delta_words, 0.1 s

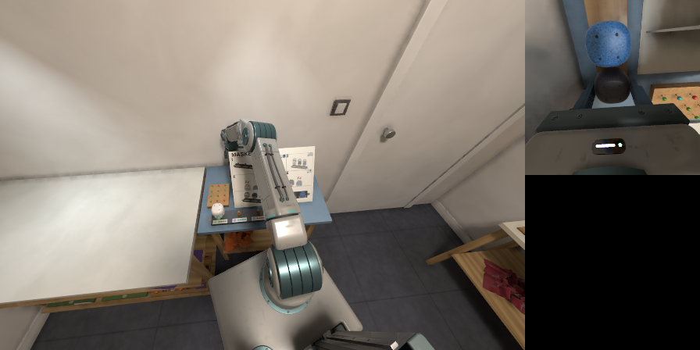R -167 752 727, -1 100 0, 12 0 -99, 61. Camera 816, 0 75 66, 100 0 0

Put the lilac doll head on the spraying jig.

R left 7 up 29 near 4 tipaway 0 close 3
